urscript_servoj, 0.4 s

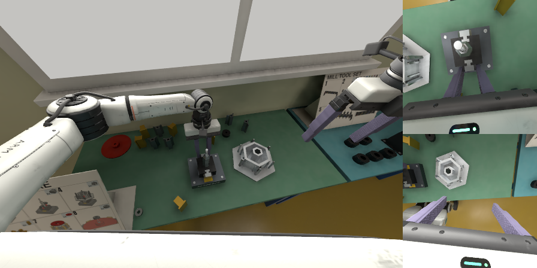R joints 97 76 -80 115 -81 104 -140, 379 -365 297, 0 0 -100, 1 -100 0, 128. L joints 77 9 -95 73 -90 81 76, 444 -3 75, -18 -4 -98, -22 98 0, 34. Torso joints 399. Base. Head 1 52. Camera 145 1 601, 62 1 -79, 2 -100 0
servoj([1.6861, 1.3232, -1.3882, 2.0044, -1.4209, 1.8213, -2.4439]) # right
rq_move(0) # right
servoj([1.3359, 0.1510, -1.6619, 1.2693, -1.5766, 1.4216, 1.3330]) # left
rq_move(187) # left
set_torso([0.399])
set_base([0.000, 0.000, 0.0000])
set_head([0.0157, 0.9067])

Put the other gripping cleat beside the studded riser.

servoj([1.6856, 1.3226, -1.3885, 2.0032, -1.4212, 1.8210, -2.4446]) # right
servoj([1.3236, 0.1445, -1.6682, 1.2521, -1.5825, 1.4115, 1.3226]) # left
rq_move(255) # left
set_base([0.000, 0.000, -0.0003])
